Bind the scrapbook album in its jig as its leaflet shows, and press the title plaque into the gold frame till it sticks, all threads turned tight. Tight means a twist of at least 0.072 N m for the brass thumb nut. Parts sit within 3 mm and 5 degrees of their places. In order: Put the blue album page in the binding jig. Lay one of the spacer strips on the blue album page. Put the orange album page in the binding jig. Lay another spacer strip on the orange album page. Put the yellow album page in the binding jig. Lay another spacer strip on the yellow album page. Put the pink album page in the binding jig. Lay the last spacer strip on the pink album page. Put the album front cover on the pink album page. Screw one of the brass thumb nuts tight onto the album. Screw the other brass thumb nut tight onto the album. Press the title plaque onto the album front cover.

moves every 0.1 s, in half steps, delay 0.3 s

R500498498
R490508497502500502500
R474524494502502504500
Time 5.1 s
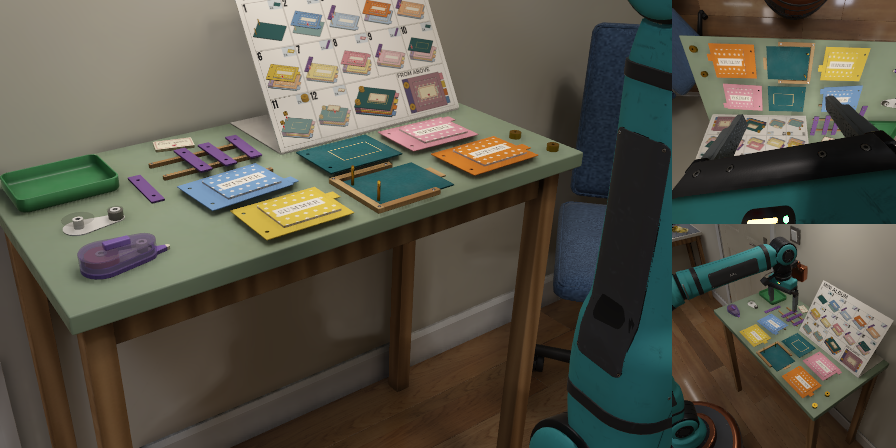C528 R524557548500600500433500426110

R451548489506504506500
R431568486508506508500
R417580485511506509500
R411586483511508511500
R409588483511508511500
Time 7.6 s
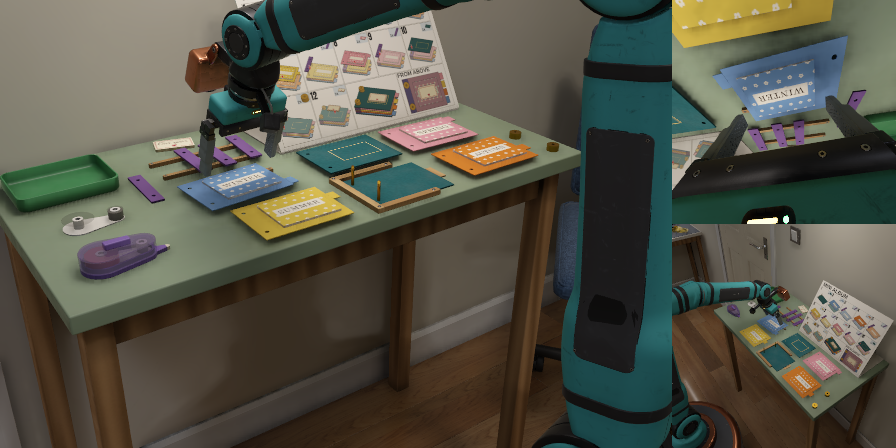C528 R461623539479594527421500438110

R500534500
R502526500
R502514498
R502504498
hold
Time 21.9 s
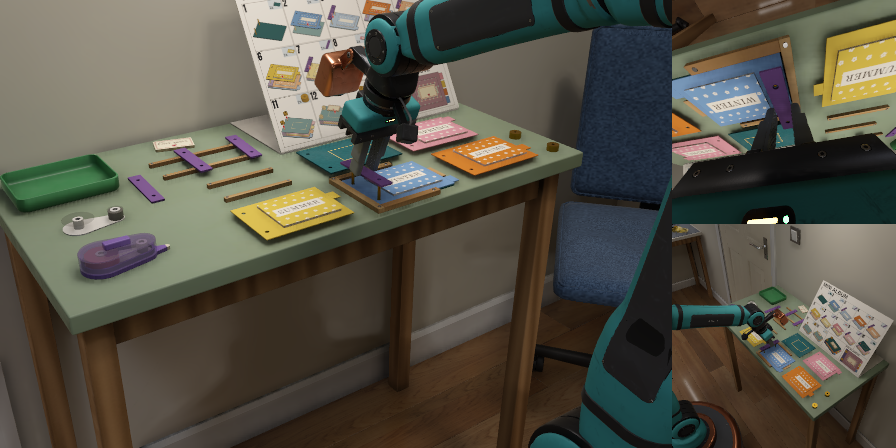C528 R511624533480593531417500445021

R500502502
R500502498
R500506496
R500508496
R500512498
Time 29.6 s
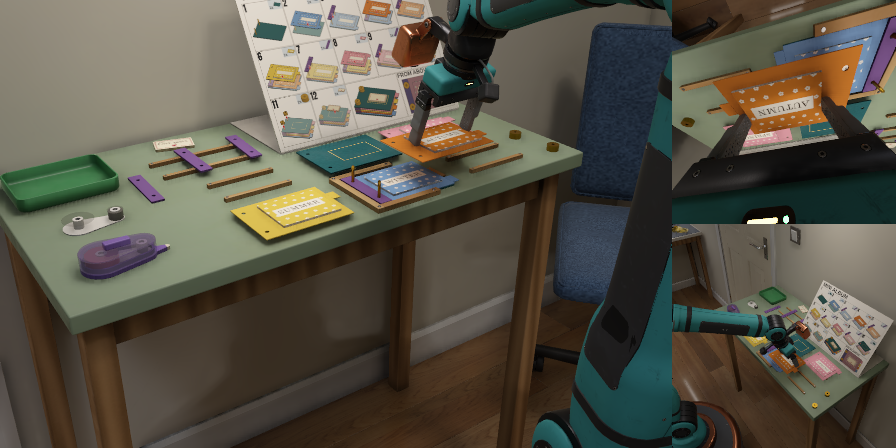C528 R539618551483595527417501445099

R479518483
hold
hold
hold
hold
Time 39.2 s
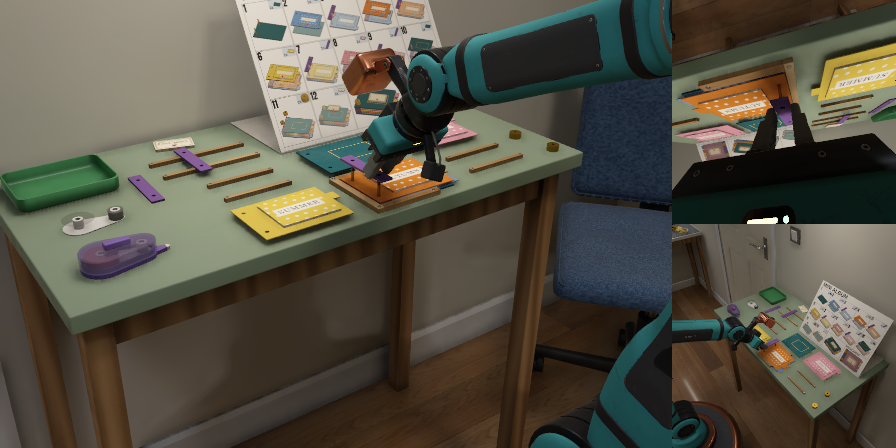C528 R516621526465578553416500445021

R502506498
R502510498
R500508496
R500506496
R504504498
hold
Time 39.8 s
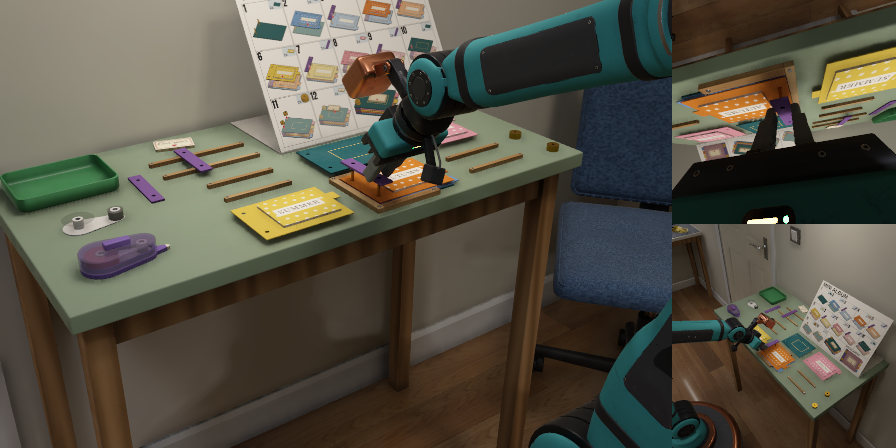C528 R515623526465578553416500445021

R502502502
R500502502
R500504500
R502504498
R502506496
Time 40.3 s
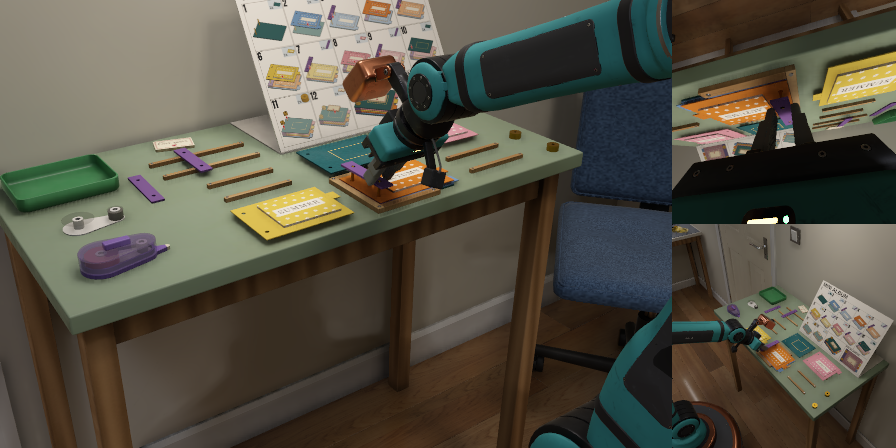C528 R516624526465578553416500445021

R502508498
R500510498
R500510500
R500510500
R502510500
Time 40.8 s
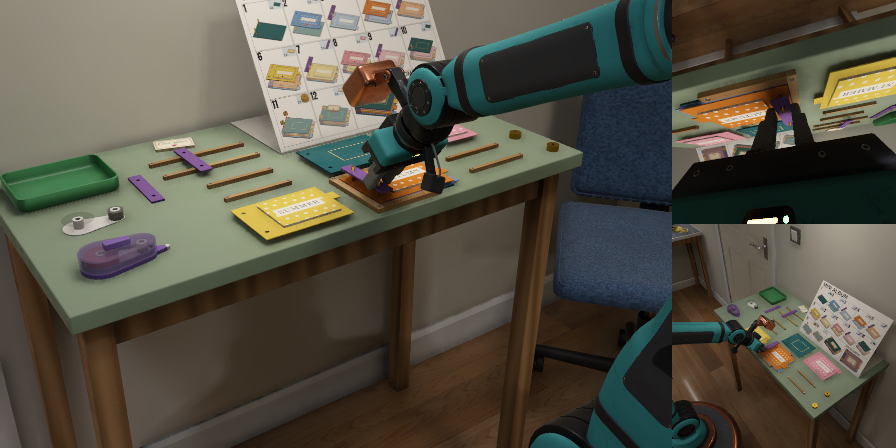C528 R516626526465578553416500445021

R502510498
R502506498
hold
hold
hold
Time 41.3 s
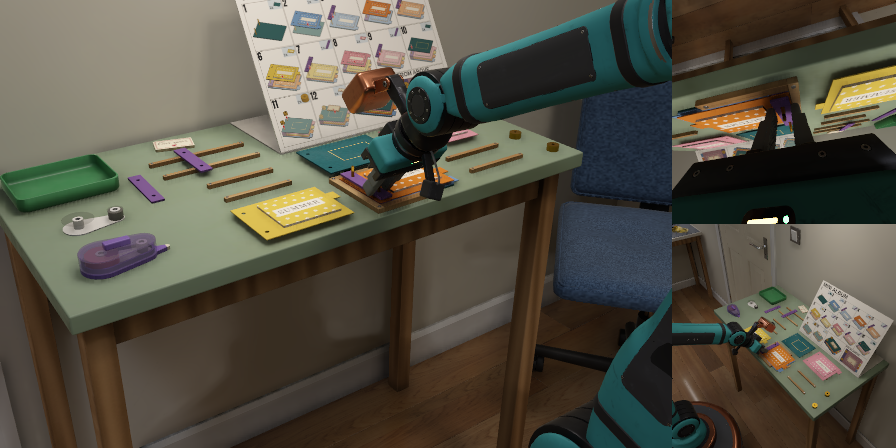C528 R516629526465578553416500445021

R502500498500500500510
R502500498500500500507
hold
hold
R500484500
R500464500
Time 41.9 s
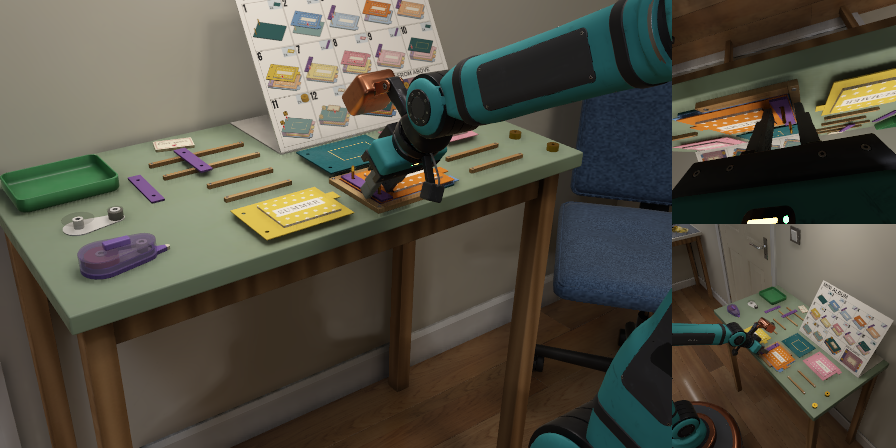C528 R516629526465578553416500445028

R488444495498500496500
R465438486492498492500
R436450476481498487540
R408474465473500484540
R391494460469500480540
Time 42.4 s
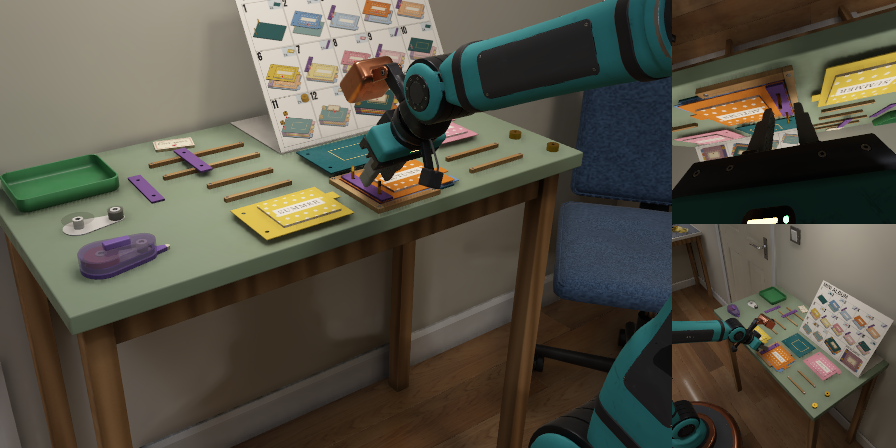C528 R513621525467579551416501445028

R385506457467500480540
R402514462471498482527
R430526470479498487500
R461526482488500493500
R483516491
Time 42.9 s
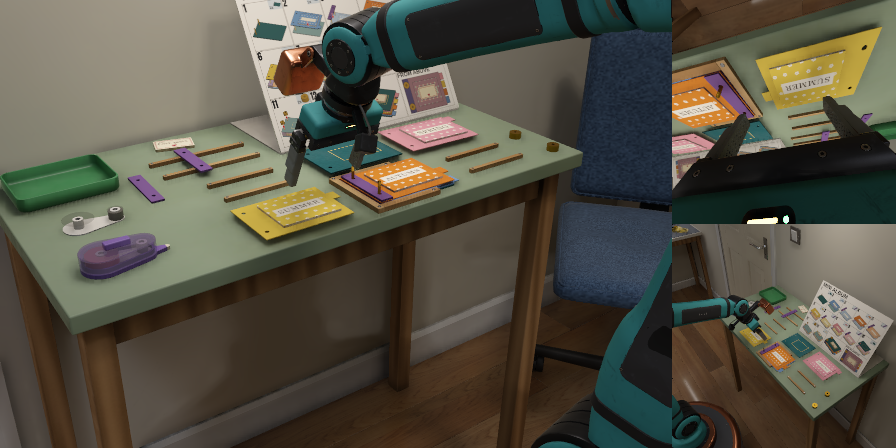C528 R491619517480593532417501445110

hold
R500500498
hold
hold
hold
R502512500
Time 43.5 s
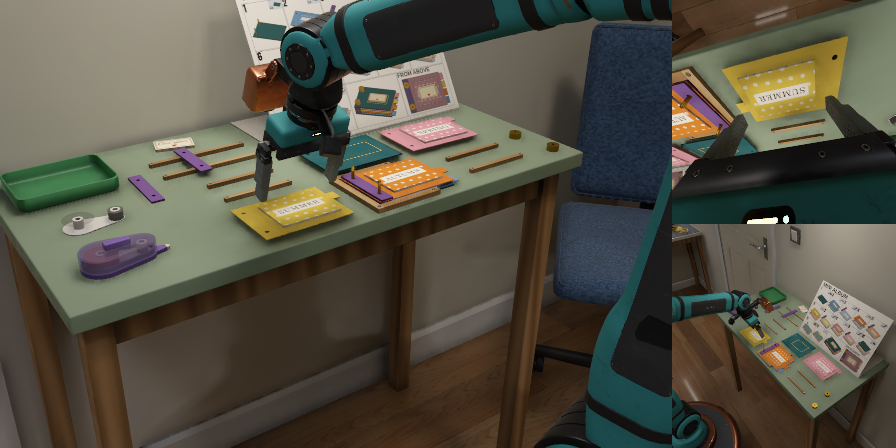C528 R485623515483595527417500445110

R502526500
R502536500
R502534498500498500500
R502522498
hold
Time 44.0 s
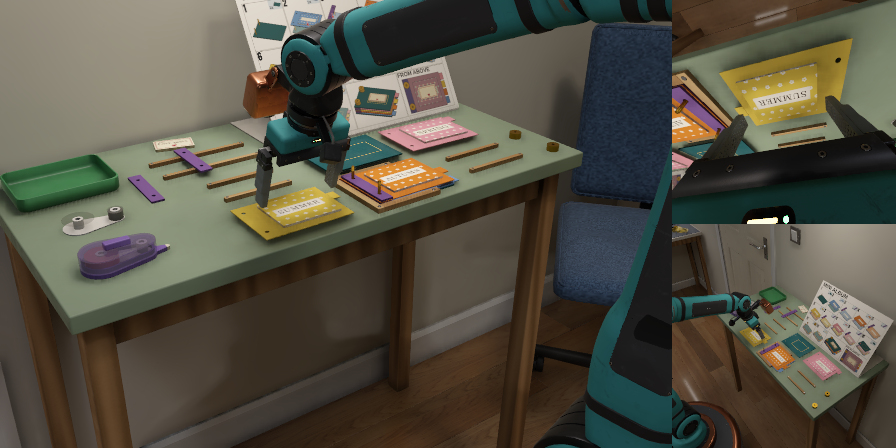C528 R485627515483595527417500445110

hold
hold
R502498500500500500478
hold
hold
hold
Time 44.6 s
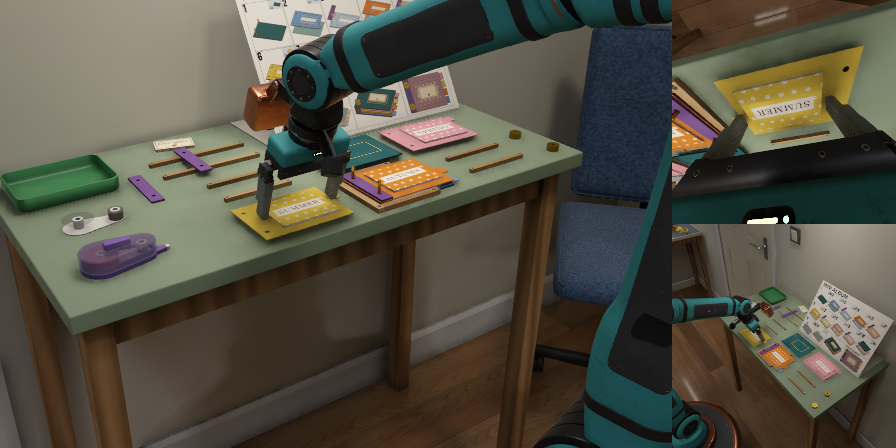C528 R485630515482595527417500444110

R500494498
R500478498
R502456500
R514436507
R529430518
R556448537
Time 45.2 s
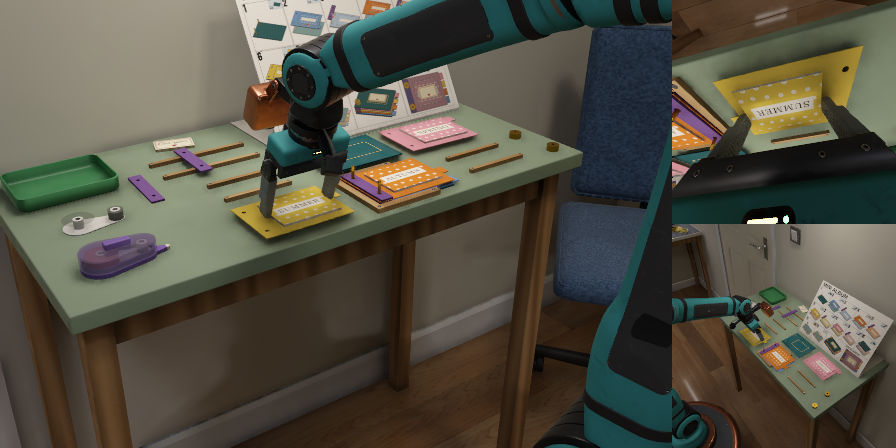C528 R485628515483595527417500444099

R577472555
R594492564
R598500568
R600502568
R600502568
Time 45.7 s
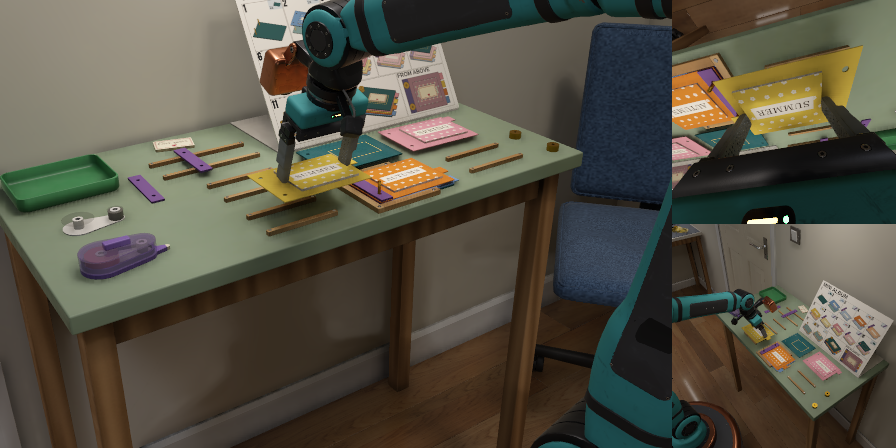C528 R496617522482595526417500444099

R600502566
R594506562
R573514550
R548522533
R523518517
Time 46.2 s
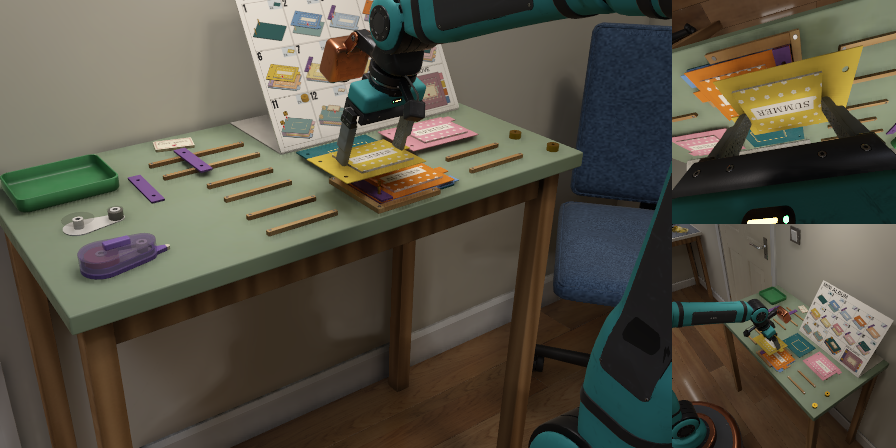C528 R518618538482595526417499444099

R510508505
hold
hold
hold
R500498498
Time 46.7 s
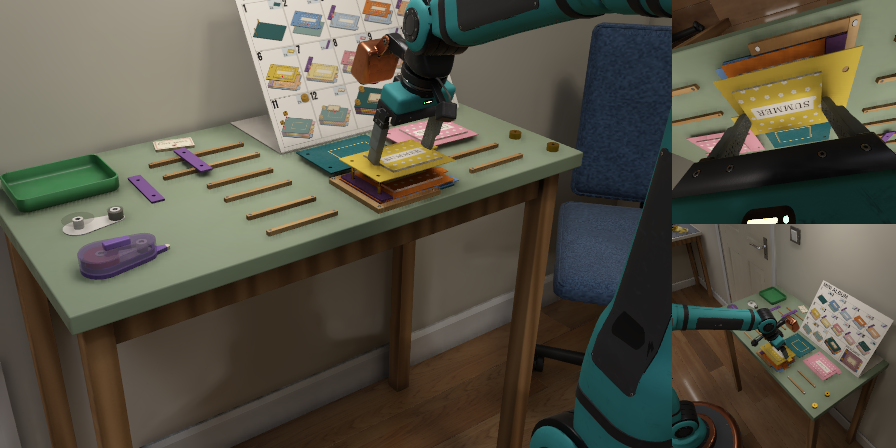C528 R526622544482595526417500444099

R500502498
R500508496
R500510496
R500508494
R502506496
R504508496500500498500
R504506500
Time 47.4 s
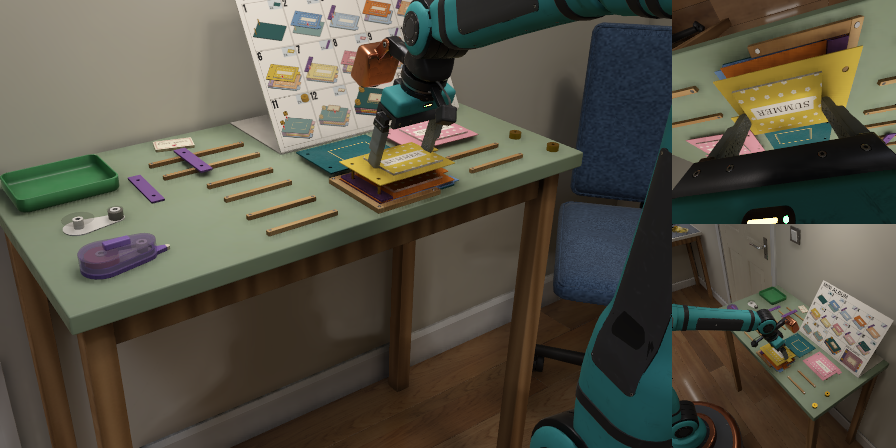C528 R526623543482595526417500444099

R502502502
R500500502
R500502498
R500504496
R500506496
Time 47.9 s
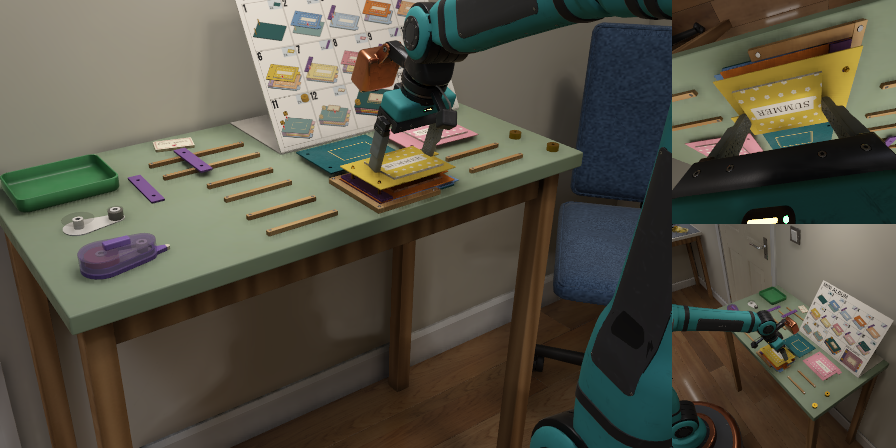C528 R527624543483595526417500444099

R500508498
R500510498
R502510498
R502510498
R502508500
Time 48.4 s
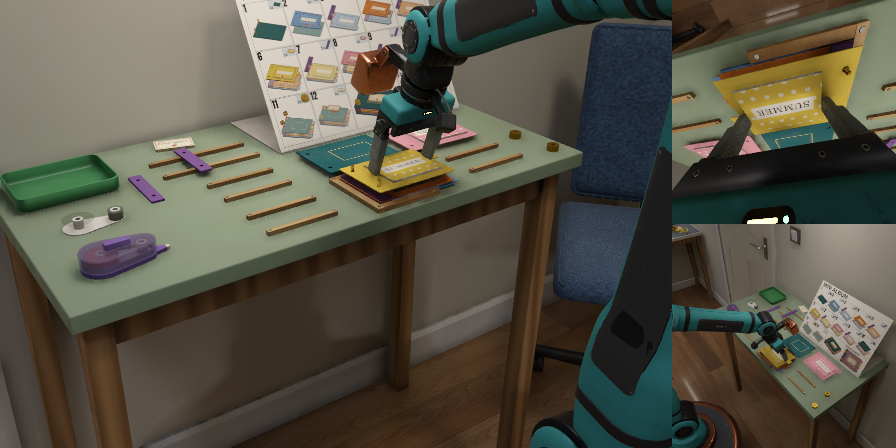C528 R526626543483595526417500444099

hold
hold
hold
R500498498500500500510
R500498498500500500507
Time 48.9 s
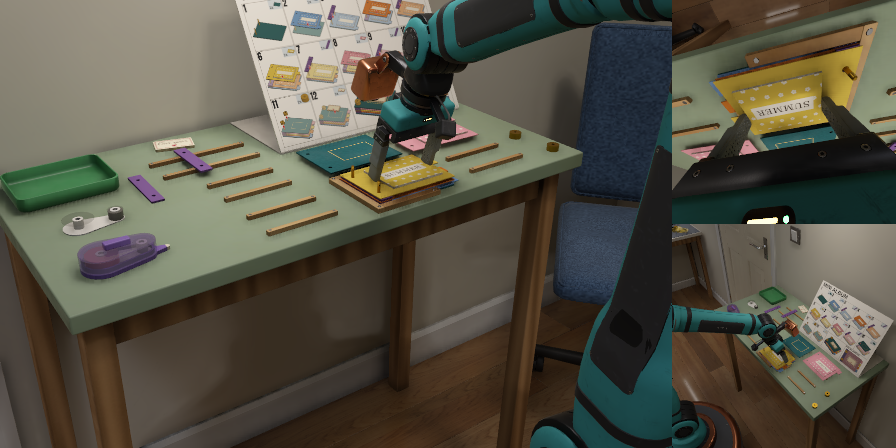C528 R527628543483595526417500444099

hold
hold
R502488498
R500468498
R486450501
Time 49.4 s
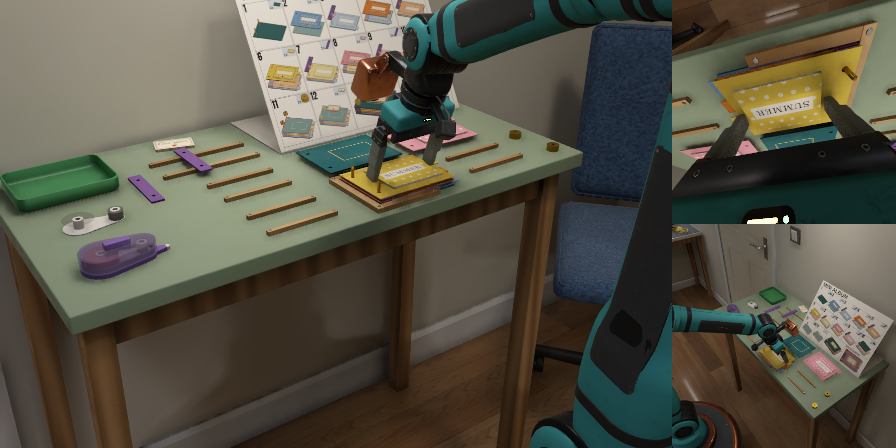C528 R527628543483595526417500444106

R458444509
R427454516502500500460
R399474522502500502460
R383490523502500502460
R377498525502500502460
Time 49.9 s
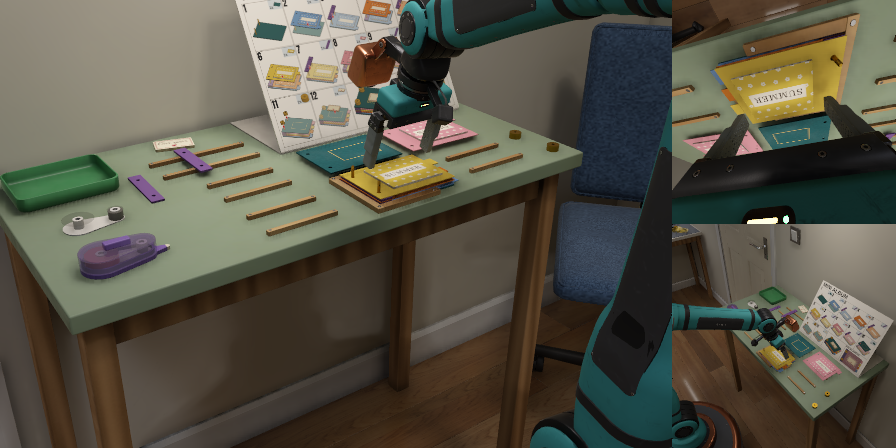C528 R522620544483595526417500444106

R375498526502500502474
R377498525502500504500
R377498525
R377500525
R375500526502500504500
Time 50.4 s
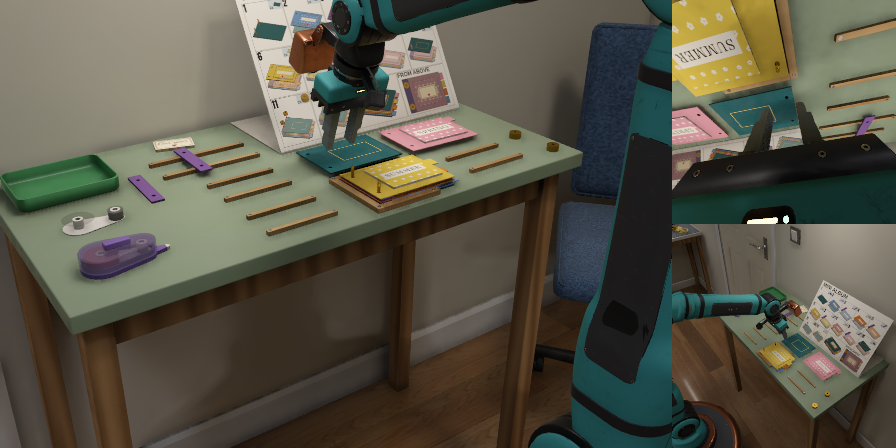C528 R496619550483595528417501444034

R375500526
R377498525
R377498525502500502500
R379500525
R381502525502500504500
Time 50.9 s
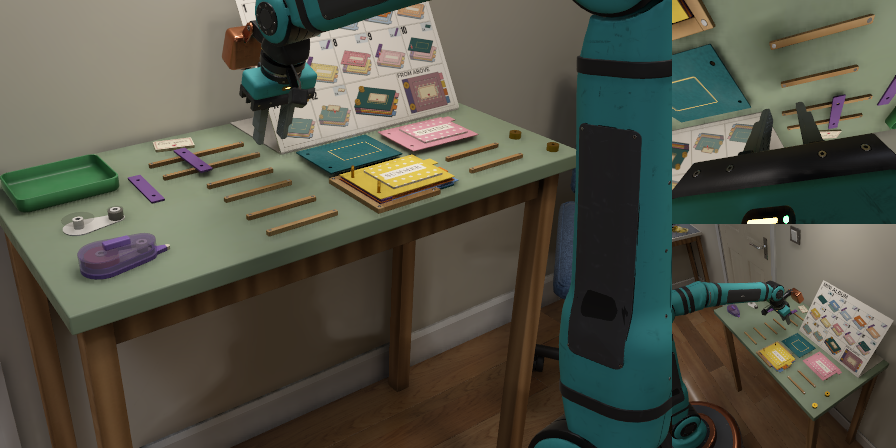C528 R468619557481594529417500445034

R399510520502500504500
R429522514
R460526506
R484516503
hold
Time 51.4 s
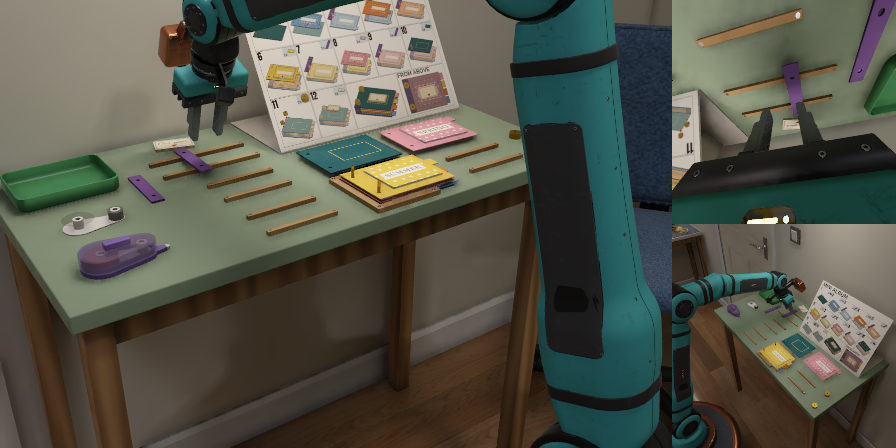C528 R442620562480593530417500445034

hold
hold
hold
R502512500
R502526500
R502536500
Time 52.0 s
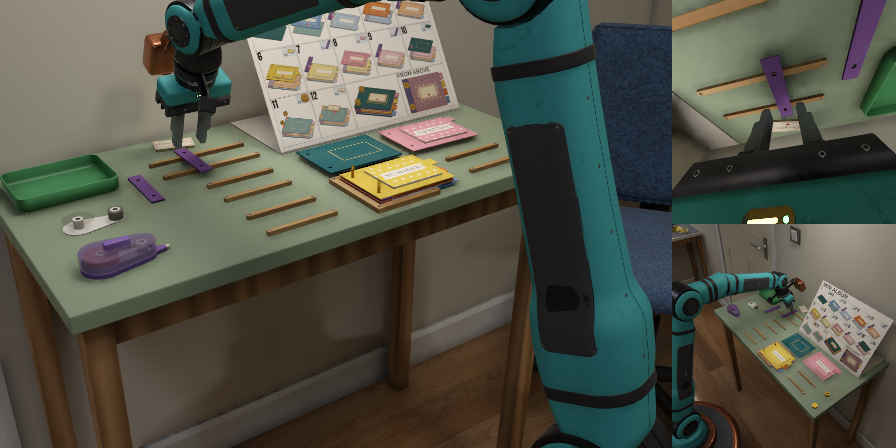C528 R438623563480593530417500445034

R502532500
R502520500
hold
R502500498
hold
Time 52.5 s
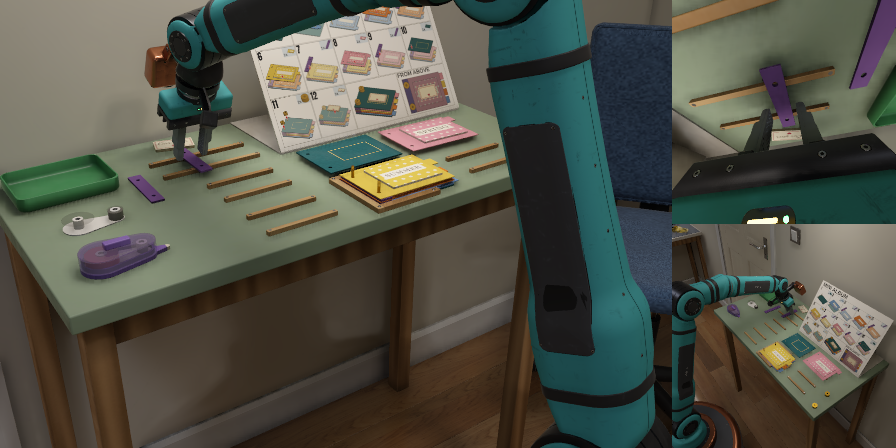C528 R438630563480593530417500445034

hold
R500498500502500500476
hold
R502498498500500500500
R502498498
R502494498
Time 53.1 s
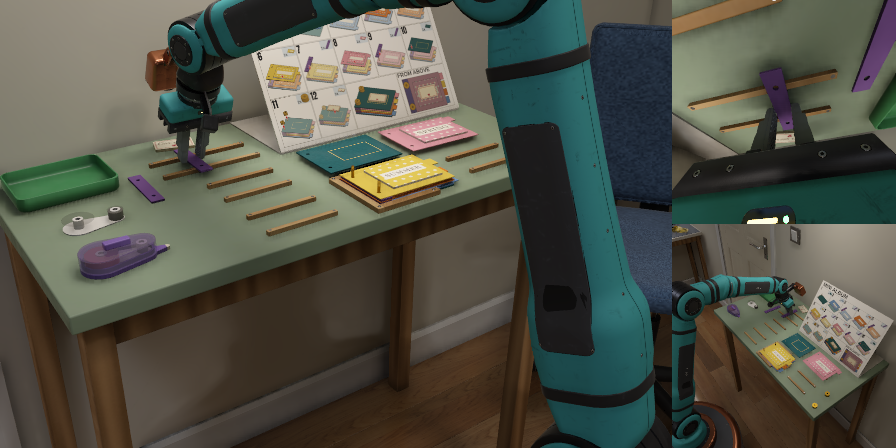C528 R438630563480593531417500445021

R500474500
R504452498
R519434491
R543430481
R574446469
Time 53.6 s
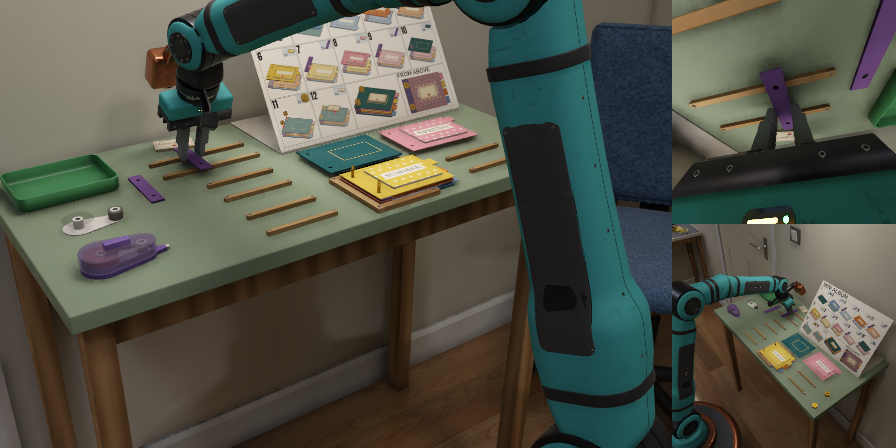C528 R438627563480593530417500445021

R600472460
R615494451
R619500449
R619500449
R619500449
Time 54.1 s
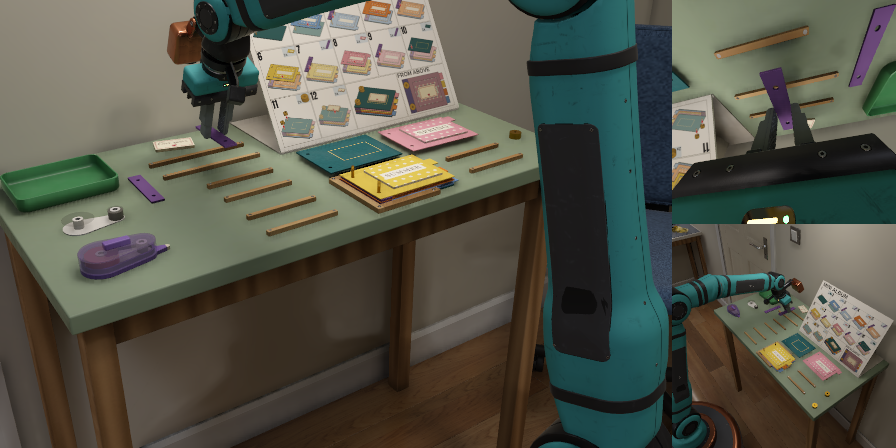C528 R455618557479593531417500445021

R621500451
R621500451
R621500451
R619500449
R617500449
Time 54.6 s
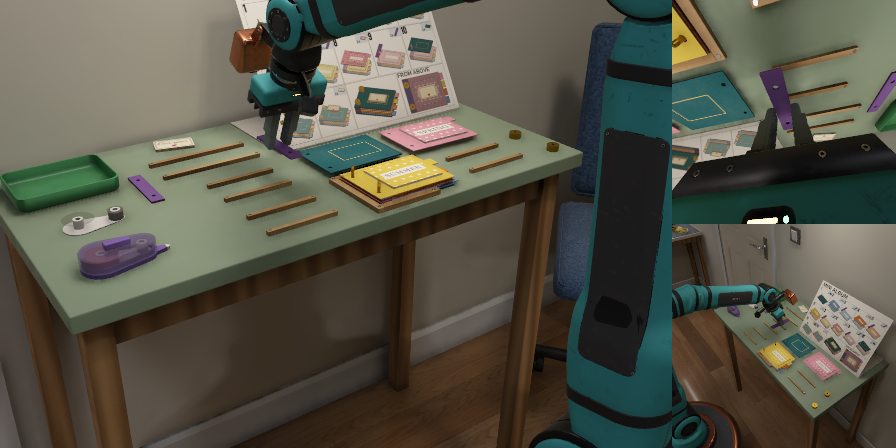C528 R482618545479593530417499445021

R611504451
R588512463
R561520474
R529518488
R514510495
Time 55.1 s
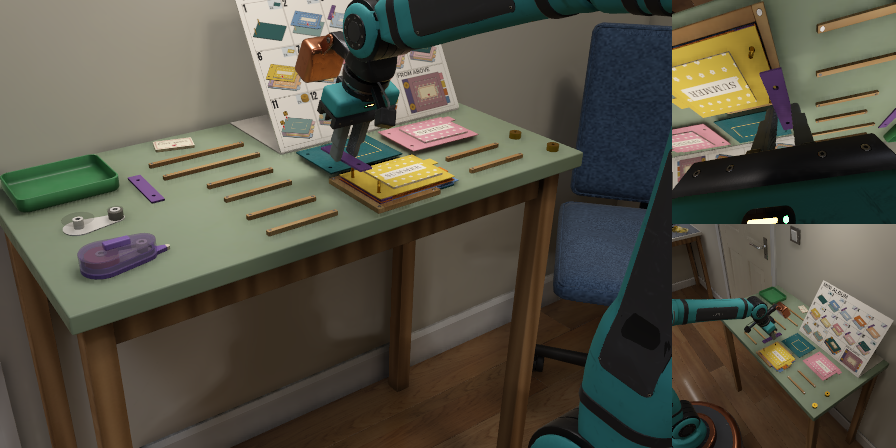C528 R507619534479593531417499445021

hold
hold
hold
R500498498
R500502498
R500508498
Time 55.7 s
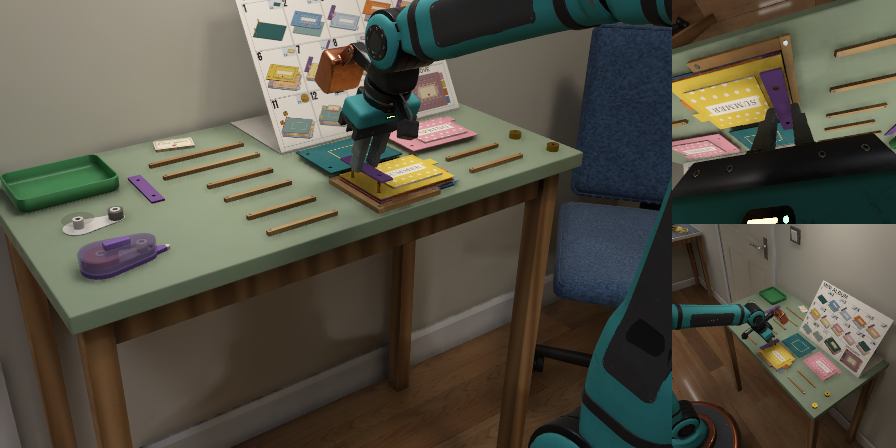C528 R511622533480593530417500445021

R500510496
R498508496
R500504496
R504502498
R504502500
R502502502
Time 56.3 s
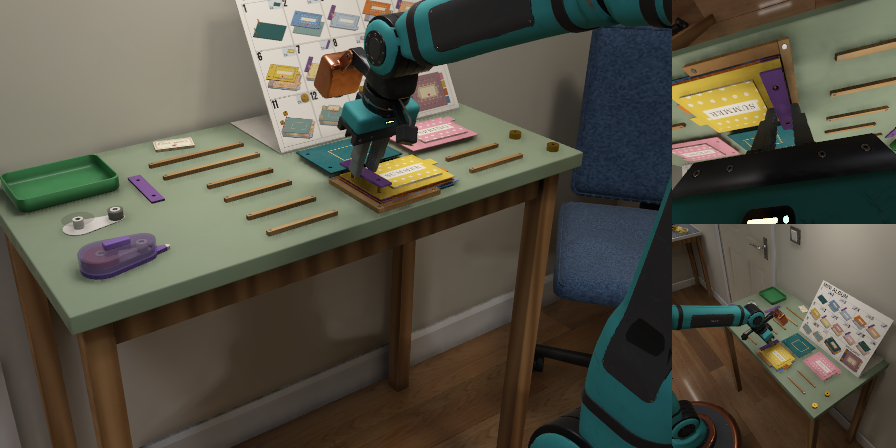C528 R511624533480593530417500445021

R500502502
R500502500
R500504498
R500506498
R502508498
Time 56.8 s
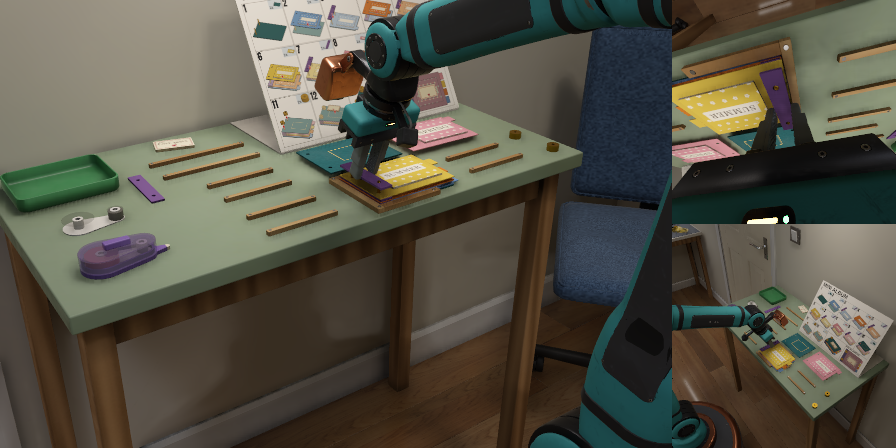C528 R511625533480593530417500445021

R502508498
R502508498
R500508498
hold
hold
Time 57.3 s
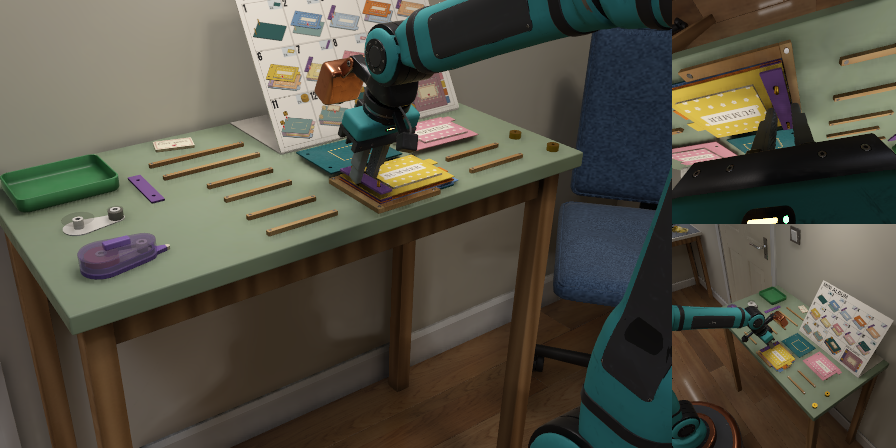C528 R511627533480593530417500445021

R502500498
hold
hold
R500498500500500500510
R500498500500500500507
hold
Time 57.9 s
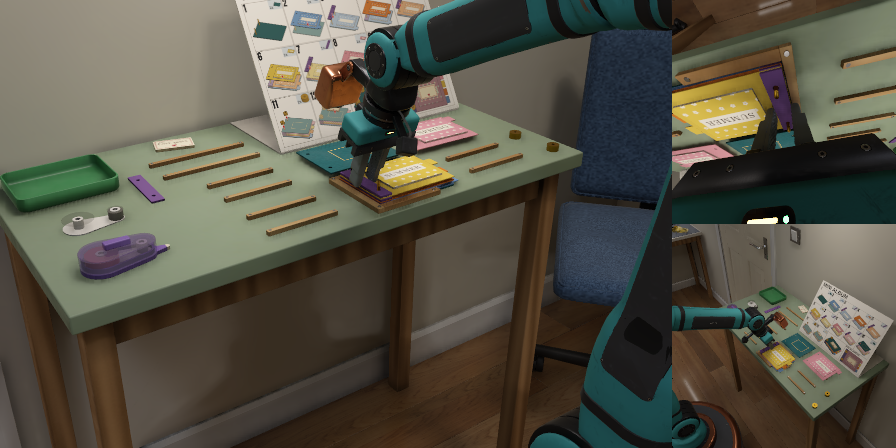C528 R511628533480593530417500445021

hold
hold
hold
R502496498
R502482498
R502460500
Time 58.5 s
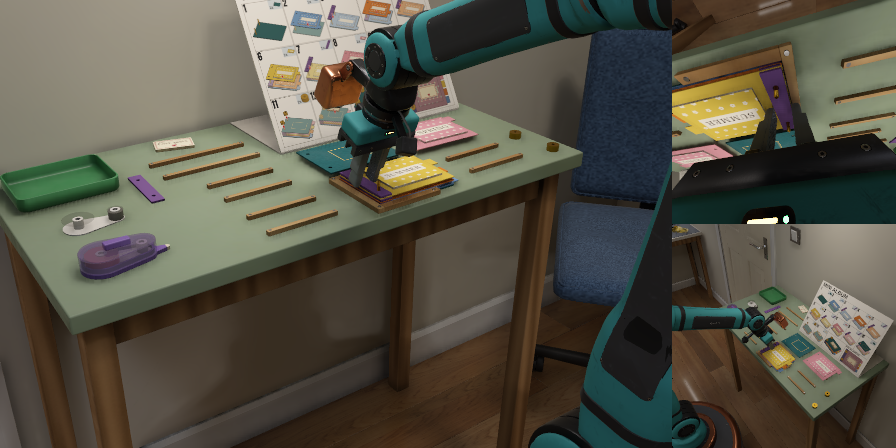C528 R511628533480593530417500445028

R511448517
R527446546500502500540
R543460578500502500540
R554478599500502500540
R561494611500502500540
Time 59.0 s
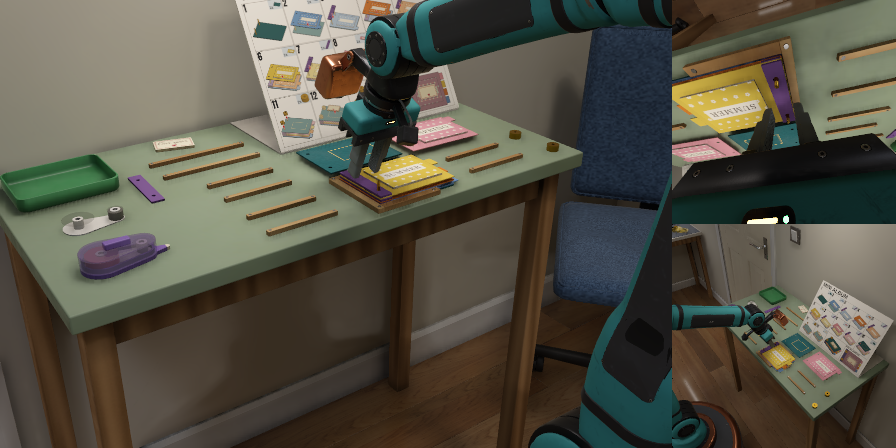C528 R512622535480593530417500445029

R565500612500502498532
R565500614500502498500
R565500612
R565500614
R565500612500504498500
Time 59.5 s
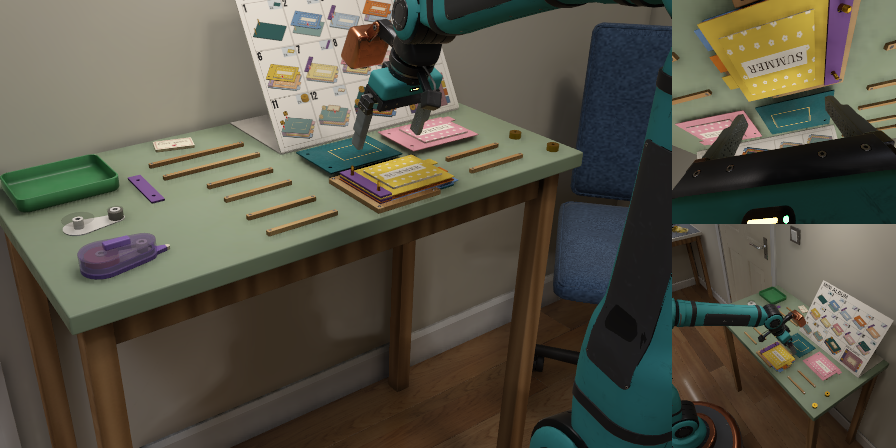C528 R524618558480593530416499446110

R563500612
R561502611
R552510591
R536522564
R520522533
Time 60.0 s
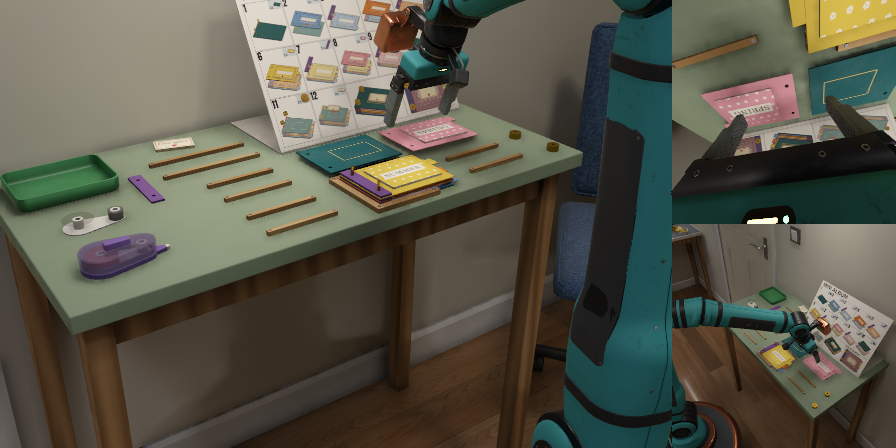C528 R539619584481594529415499447110

R509514511502502500500
R502502502
hold
hold
hold
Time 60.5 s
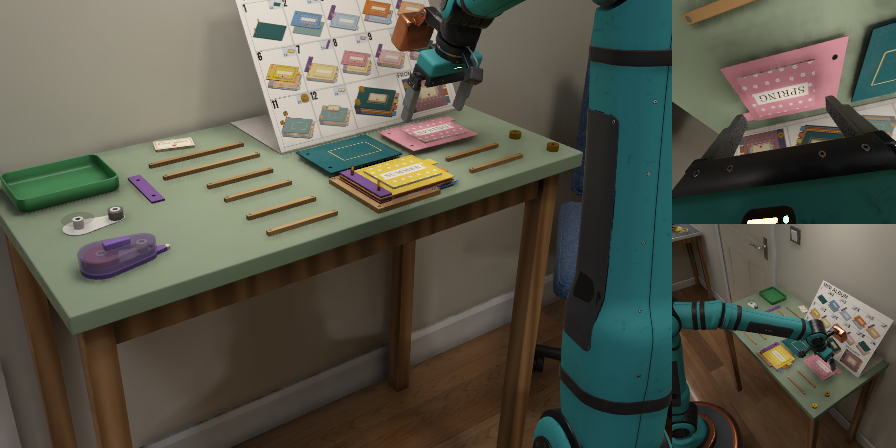C528 R545623595481594530415500448110

hold
hold
R500496496
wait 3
R500512498
R500526498
R500534498
R500532496
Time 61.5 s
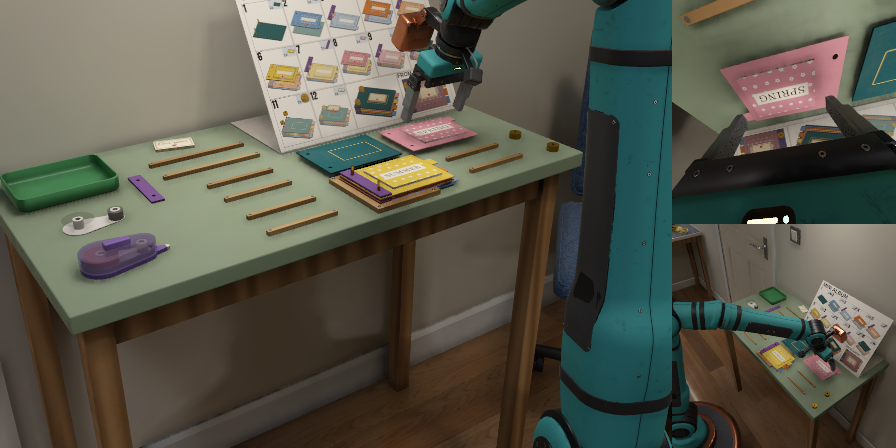C528 R545623595482594530415500448110

R500520498
hold
hold
hold
R500496496500500500478
